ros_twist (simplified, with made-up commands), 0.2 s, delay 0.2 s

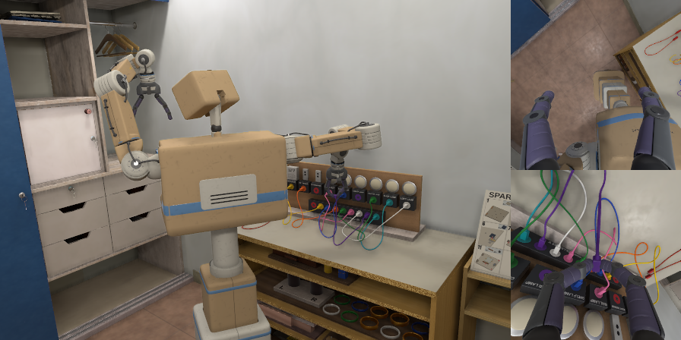R 215 -574 187, 27 -9 -96, 39 92 2, 6, tips 0 -11 145, 0 12 146. L 333 197 588, 15 -1 -99, 0 -100 1, 126, tips 0 75 146, 0 -74 147. Base. Camera -1355 277 741, 93 -28 -23, -30 -95 -5

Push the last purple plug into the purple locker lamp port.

right_twist: {linear: {x: 0.001, y: -0.143, z: -0.065}, angular: {x: -0.14, y: -0.07, z: -0.94}}
right_gripper: {position: 0.000}
right_thumb: {thumb_x: 0.000, thumb_y: 0.000, thumb_z: 0.000}
right_index: {index_x: 0.000, index_y: 0.000, index_z: 0.000}
left_twist: {linear: {x: 0.000, y: 0.000, z: 0.000}, angular: {x: 0.00, y: 0.00, z: 0.00}}
left_gripper: {position: 0.126}
left_thumb: {thumb_x: 0.000, thumb_y: 0.000, thumb_z: 0.000}
left_index: {index_x: 0.000, index_y: 0.000, index_z: 0.000}
cmd_vel: {linear: {x: 0.000, y: 0.000}, angular: {z: 0.00}}
